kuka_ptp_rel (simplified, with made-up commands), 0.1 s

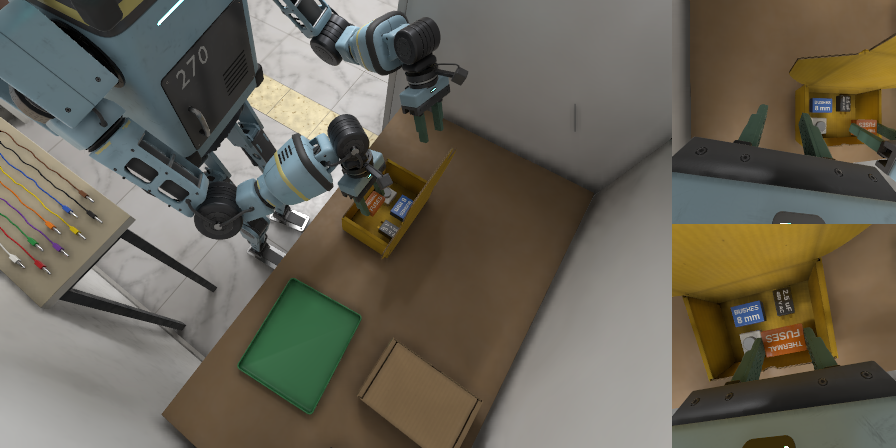R joints 44 3 -47 91 12 -102 55, 484 -36 100, 34 -5 -94, -15 -99 0, 54. L joints 39 11 -17 100 25 -96 6, 541 163 169, 44 -24 -87, -34 -94 9, 45. Torso joints 516. Base. Camera 608 -405 876, -21 33 -92, 89 46 -4

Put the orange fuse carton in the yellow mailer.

R: PTP_REL {A1 -0.92, A2 0.16, A3 -0.37, A4 -1.09, A5 -0.55, A6 1.88, A7 0.05}
R: GRIP(52.3)
